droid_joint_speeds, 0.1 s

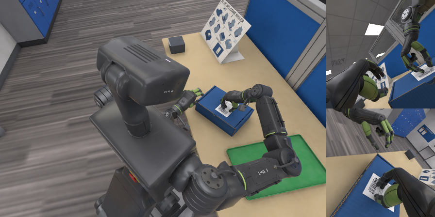R joints 65 26 -67 78 91 -70 -47, 511 -41 879, 0 -1 -100, 0 100 -1, 19, tips 15 30 125, 24 64 125, 7 64 125, -10 40 66, -21 39 60. L joints 0 28 -49 128 -67 -57 75, 434 98 924, 84 -1 -54, -54 1 -84, 30, tips 15 -24 125, 24 -69 125, 6 -69 126, -10 -40 66, -21 -39 59. Torso joints 413. Base. Camera -77 -240 1664, 36 46 -81, 72 -69 -7

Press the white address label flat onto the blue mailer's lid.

[-0.11, 0.27, 0.00, 0.67, -0.11, 0.06, 0.40, 0.79, -0.006, -0.009, -0.006, 0.000, 0.000, 0.000, 0.000, 0.000, 0.000, 0.000, 0.000, 0.000, 0.000, 0.000, 0.000, -0.01, 0.00, -0.01, 0.02, -0.02, -0.01, 0.00, 0.69, 0.000, 0.000, 0.000, 0.000, 0.000, 0.000, 0.000, 0.000, 0.000, 0.000, 0.000, 0.000, 0.000, 0.000, 0.000, 0.000, 0.000, 0.000, 0.00]
